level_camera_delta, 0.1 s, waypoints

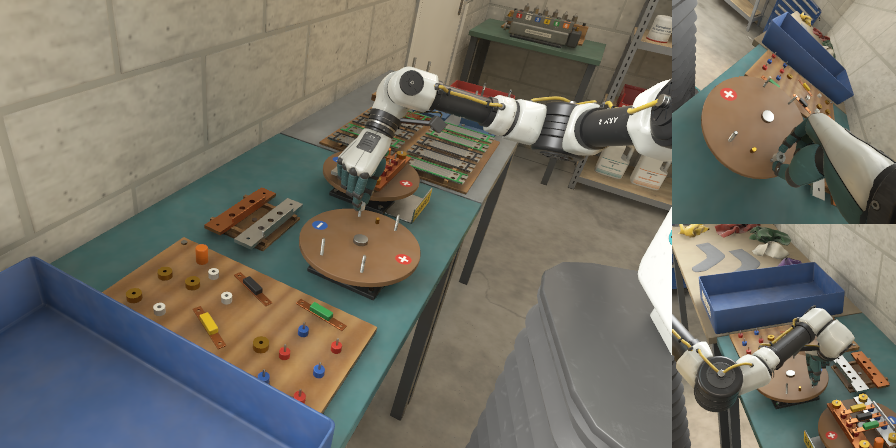R 113 515 844, 0 100 0, -55 0 -84, 5, tips 15 32 124, 16 61 126, 7 43 67, -10 42 60, -21 41 54. Base. Camera 598, 7 56 82, 99 -12 0

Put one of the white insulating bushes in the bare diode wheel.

R500503500500500500495t500505499i500496499m500501500r500500500l500500499 B499500500
